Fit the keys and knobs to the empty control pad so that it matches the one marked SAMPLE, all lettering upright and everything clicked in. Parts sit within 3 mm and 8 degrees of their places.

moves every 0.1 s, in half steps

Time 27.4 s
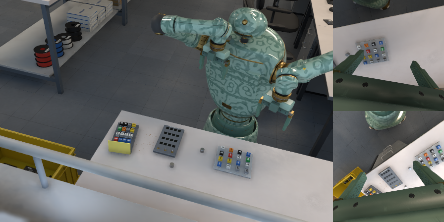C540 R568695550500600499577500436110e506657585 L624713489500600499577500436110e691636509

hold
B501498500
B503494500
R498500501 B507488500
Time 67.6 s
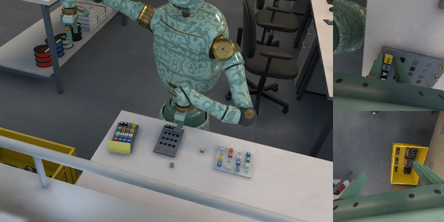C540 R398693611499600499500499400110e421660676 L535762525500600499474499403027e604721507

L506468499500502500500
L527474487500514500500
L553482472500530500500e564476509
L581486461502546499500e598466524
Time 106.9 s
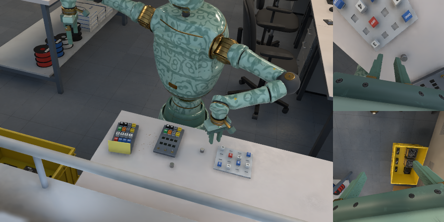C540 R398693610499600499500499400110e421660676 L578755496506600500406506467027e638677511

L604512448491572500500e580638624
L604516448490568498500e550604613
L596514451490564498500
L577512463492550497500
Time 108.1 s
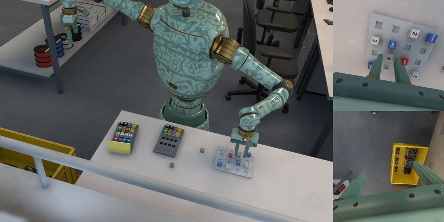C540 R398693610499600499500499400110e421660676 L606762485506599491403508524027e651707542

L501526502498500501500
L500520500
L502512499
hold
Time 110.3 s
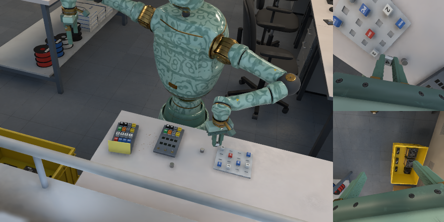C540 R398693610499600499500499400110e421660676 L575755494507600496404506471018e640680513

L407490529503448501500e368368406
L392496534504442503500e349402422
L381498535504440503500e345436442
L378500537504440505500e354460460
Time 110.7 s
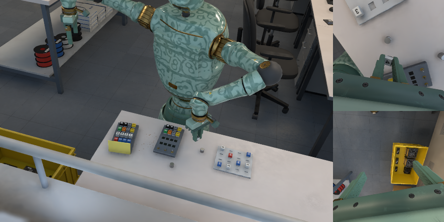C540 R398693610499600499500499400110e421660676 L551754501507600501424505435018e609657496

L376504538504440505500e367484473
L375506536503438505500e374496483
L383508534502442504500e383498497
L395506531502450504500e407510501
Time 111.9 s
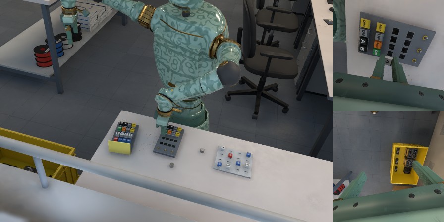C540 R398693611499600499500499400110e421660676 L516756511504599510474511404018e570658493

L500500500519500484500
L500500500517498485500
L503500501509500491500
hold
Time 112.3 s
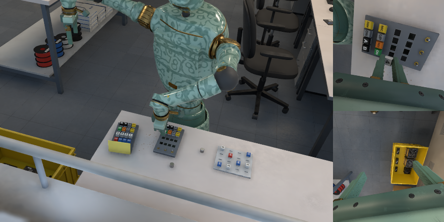C540 R398693610499600499500499400110e421660676 L516757511513597520476522406018e569663492

L501500502500500500500
hold
L500502500
L502518499
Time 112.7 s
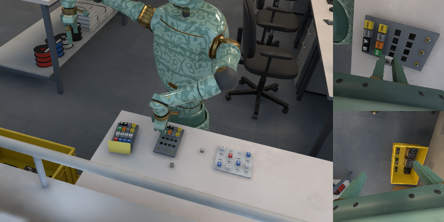C540 R398693610499600499500499400110e421660676 L516757511513597520476522405018e569663492

L504532500
L504524500
hold
hold
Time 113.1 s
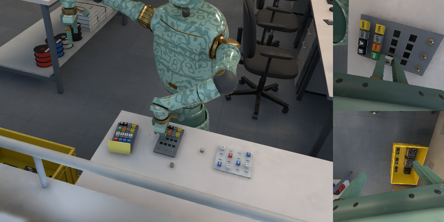C540 R398693610499600499500499400110e421660676 L517762511513597520476522405018e568666492

hold
hold
L502500499
L506500499 B501498499
L514500498 B502496497
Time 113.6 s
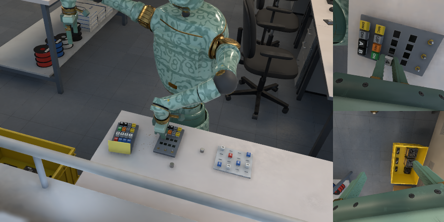C540 R398693611499600499500499400110e421660677 L517762511512597520476522406018e568666492

L522498494500498500500 B503494496
L530498492 B504491494
L536498491500498500500 B505489493
L536498491500496500500 B505488492
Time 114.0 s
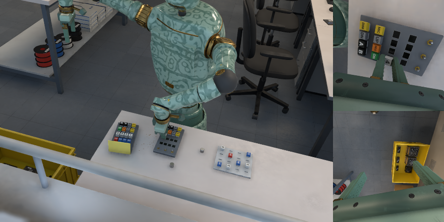C540 R393693615499600499498499400110e418660680 L517761511512597520476522406018e568665491

L540500491500496500500 B506487491
L542500490500496500500e543504496 B506487491
L537498489e541506497 B506487491
L536498490500498500500 B505488492
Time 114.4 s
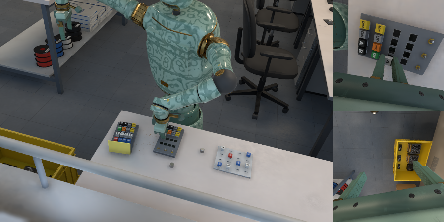C540 R387693621499600499496499400110e414660685 L517762511512597519476522406018e568666492

L530498493499496498500 B504490494
L525500495 B504492495
L516500496 B503495497
hold
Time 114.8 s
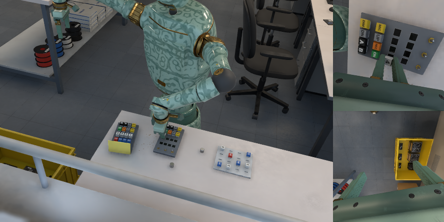C540 R384693624499600499494499400110e411660688 L516762511513597519476522405018e567665492

hold
hold
hold
hold
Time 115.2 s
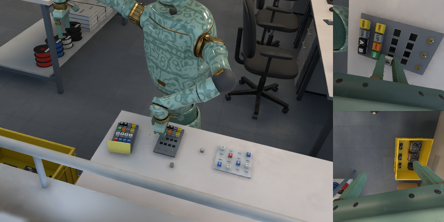C540 R384693624499600499494499400110e411660688 L517762511513597519476522405018e567665492

L501502502
L503504501e494492501
L503506501e489490501
L500508500e491496500
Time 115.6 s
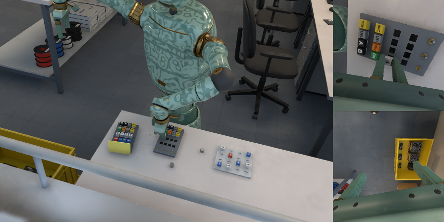C540 R384693624499600499494499400110e411660688 L517763512513597519476522405018e566664493

L500510500e493502499
L500508500e491500500
Le496500500
hold
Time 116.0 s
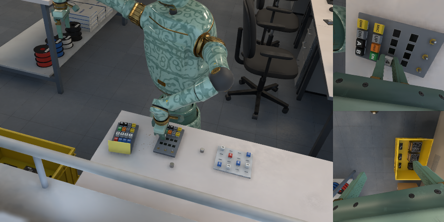C540 R384693624499600499494499400110e411660688 L517764511513597519476522405018e565664493

hold
L500500500
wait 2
L500500500500500500510
L500500500500500500509
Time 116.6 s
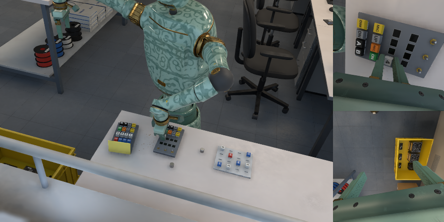C540 R384693624499600499494499400110e411660688 L517764511513597519476522405027e564665493

hold
hold
hold
L501492502
L501484502
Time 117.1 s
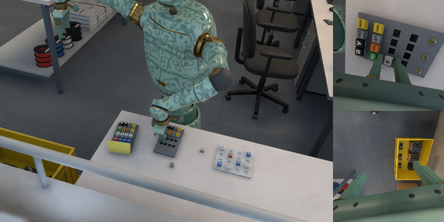C540 R384693624499600499494499400110e411660688 L517764511513597519476522405027e565664493

L502472499
L502468499495500503489
L502474499476502514500
L502484499461504524500e531478506
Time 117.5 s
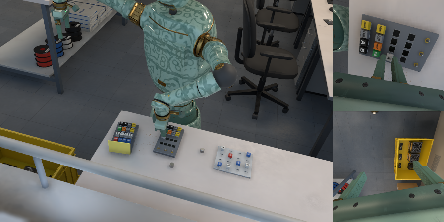C540 R384693624499600499494499400110e411660688 L517758511509599511475513404016e568659494

L498490501472502520500
L498496501489500509500
hold
hold
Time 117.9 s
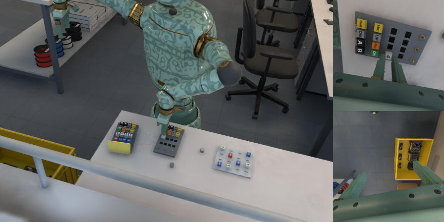C540 R384693624499600499494499400110e411661688 L516757511500600498473498404016e571658494

L498512501500500500492
L497524499
L497526499
L500520500
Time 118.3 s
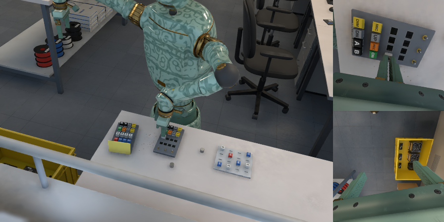C540 R384693624499600499494499400110e411661688 L516761511500600498473498404005e569660493

L500516500
L502518499
hold
hold
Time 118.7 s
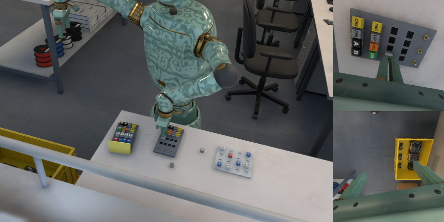C540 R384693624499600499494499400110e411661688 L516761511499600498473498404005e568660493

hold
hold
L502502499
L502482499500500500521
L502454499e520476507
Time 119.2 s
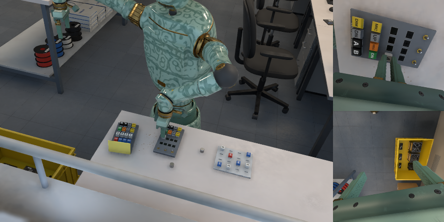C540 R384693624499600499494499400110e411661688 L516760511500600498473498404025e569659493

L502438503e526468513
L502458503
hold
hold
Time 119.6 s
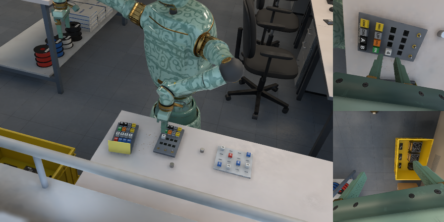C540 R384693624499600499494499400110e411660688 L516752511499600498473498404026e572655495

hold
hold
L501498497500502500500
L507496492500506500500
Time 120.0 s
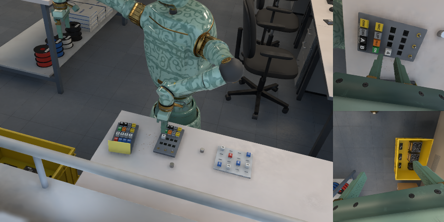C540 R384693624499600499494499400110e411660688 L516752511500600498473498404026e572655495

L514492483498512501500e532510500
L520488475498520501500e547516501
L530486467498526501500e560518505
L539484462497532502500e572526510
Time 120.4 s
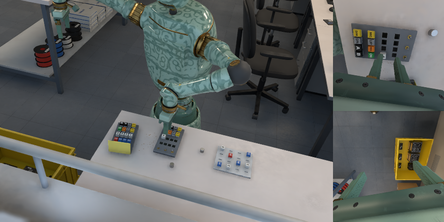C540 R384693624499600499494499400110e411660688 L520750505499600497460497408026e582658495

L548484459494538501500e582534516
L556484457494542501500e589540524
L565486457495546498500e594546532
L573488459495548498500e594552541
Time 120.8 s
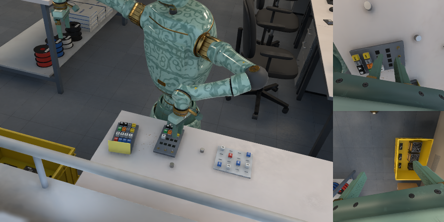C540 R384693624499600499494499400110e411660688 L533746496497600494434494425026e602666501

L582492463496552497500e597560554
L589496471496554497500
L592502481497554495500
L591508490497554495500
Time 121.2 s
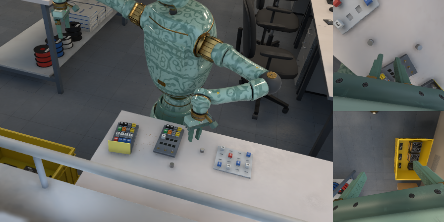C540 R384693624499600499494499400110e411660688 L552745490498600493411495455026e621681514

L590512498500552496500
L588516506502550495500
L581520514502548495500
L573522521503544496500e525560578
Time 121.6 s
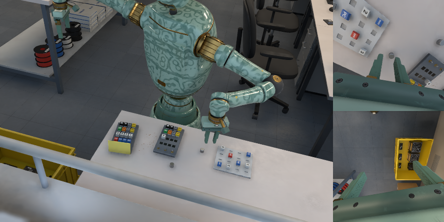C540 R384693624499600499494499400110e411660688 L571749491499600495400498491026e633695532

L564522524503540496500e516560574
L552520524503534498500e510548563
L542518522503528498500e506536552
L533514518503522498500e502528540
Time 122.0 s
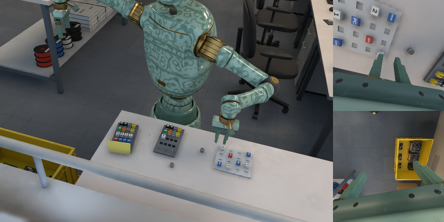C540 R384693624499600499494499400110e411660688 L584753497499600499401500517026e635706546

L521510513502516499500
L511506508
hold
hold
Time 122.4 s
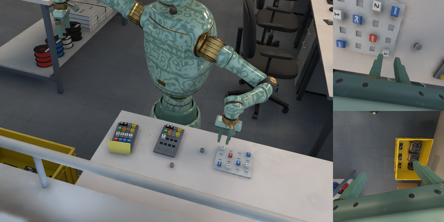C540 R384693624499600499494499400110e411660688 L587755499500600500403500524026e635709550

L504512503
L508526502
L510532501
L509532500
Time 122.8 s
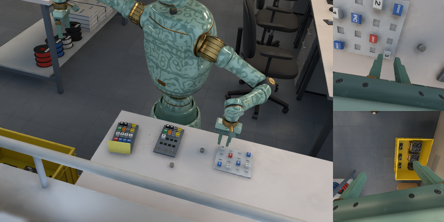C540 R384693624499600499494499400110e411660688 L588759499500600500403500524026e634712553

L506530499
L503528501
L500520500
L500512500
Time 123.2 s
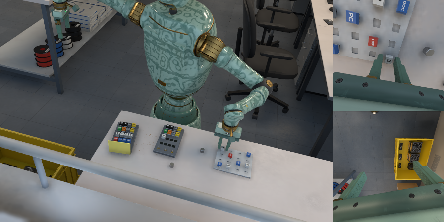C540 R384693624499600499494499400110e411660688 L589766499500600500403500524026e633716555

hold
hold
hold
L500500500498500501473
hold
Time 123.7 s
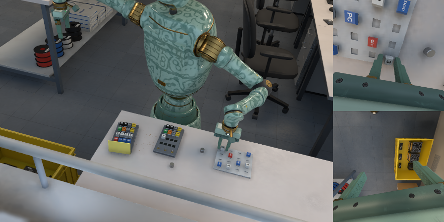C540 R384693624499600499494499400110e411660688 L589766499500600500403500524025e632716555

L500500500500500500500
hold
hold
hold
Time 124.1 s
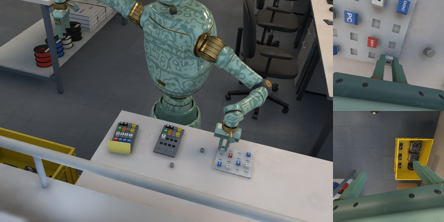C540 R384693624499600499494499400110e411660688 L589767499500600500403500524017e632716555

L501488502
L501476502e505488493
L501464502e509482491
L495458503502498499500
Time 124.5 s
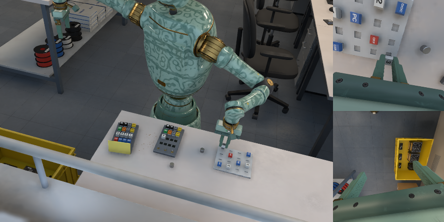C540 R384693624499600499494499400110e411660688 L589761499500600500403500524017e634714554

L468466509502480499500
L436478513502456499500
L405482519503434501500
L385482523503422501500
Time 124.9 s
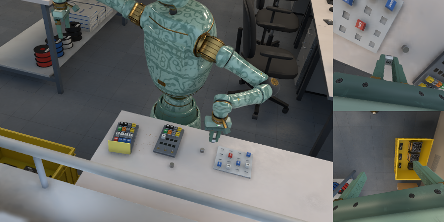C540 R384693624499600499494499400110e411660688 L572756501500600499401500487017e634705542

L384486526503420498500
L392490524503424498500e434402365
L409494517502432499500
L428496511500442500500e398344396
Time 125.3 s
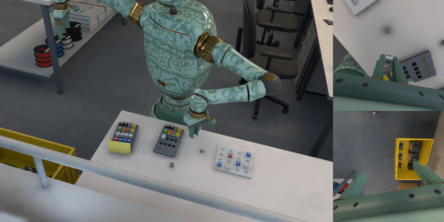C540 R384693624499600500494499400110e411660688 L549754505502600499420501440017e619680512

L434500509498450501500e392382425
L428502510501450502500e384422444
L413504512501442502500e363432451
L400508514498436501500
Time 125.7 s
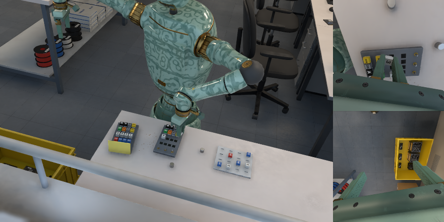C540 R384693624499600499494499400110e411660688 L532755508502600499450500413017e593658498

L414510514498446501500
L437506510499460503500
L468502504500478504500
hold
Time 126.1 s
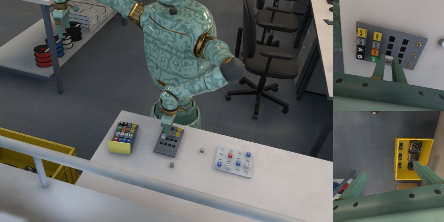C540 R384693624499600499494499400110e411660688 L521756510501600499473499404017e573654495

hold
hold
L500508500
L503518501
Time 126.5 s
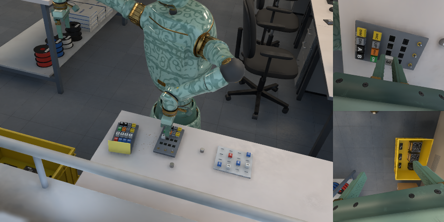C540 R384693624499600499494499400110e411660688 L520758510500600499473499404017e573655495

L503522501
L500522500
L500520500
L500518500
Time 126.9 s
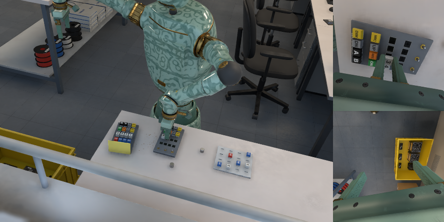C540 R384693624499600499494499400110e411660688 L521762510500600499473499404017e571658494

L500514500
L503514501
L503518501
L502522499
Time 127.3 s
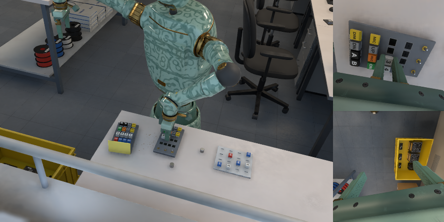C540 R384693624499600499494499400110e411660688 L521764510500600499473499404017e570659494

hold
L502518499
hold
hold
L500508500
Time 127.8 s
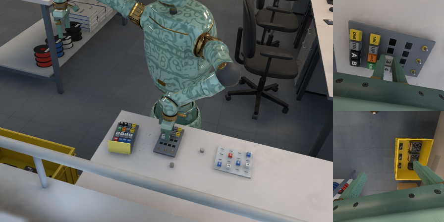C540 R384693624499600499494499400110e411660688 L521764510500600499473499404017e570659494

L498500501502500499510
hold
L498498501
hold
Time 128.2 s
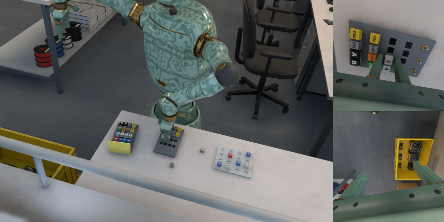C540 R384693624499600499494499400110e411660688 L520764510501600499473500404027e570659494

L502496499
L502492499
L500484500e514498501
L500472500e515490503
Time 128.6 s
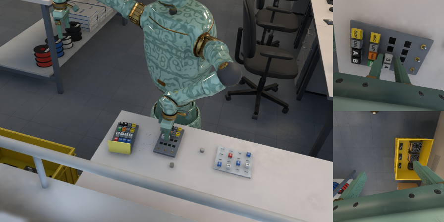C540 R384693624499600499494499400110e411660688 L521762510501600500473500404027e571659494

L506468499500504500500
L529474486500518500500
L557482471500536500500
L585484455501552502500
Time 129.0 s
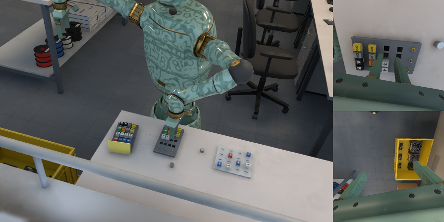C540 R384693624499600499494499400110e411660688 L529757505500600499456499410027e582657496

L602484445501564502500e652546543
L604488444500566500500e658574561
L597492448498564501500e639616573
L592498447498566501500e617652590
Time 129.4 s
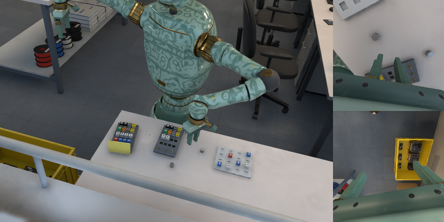C540 R384693624499600499494499400110e411660688 L551754493499600500420499441027e615673508

L600502442497570499500e583646596
L609506437497572499500e553610587
L617510435496572497500
L612512437496568497500
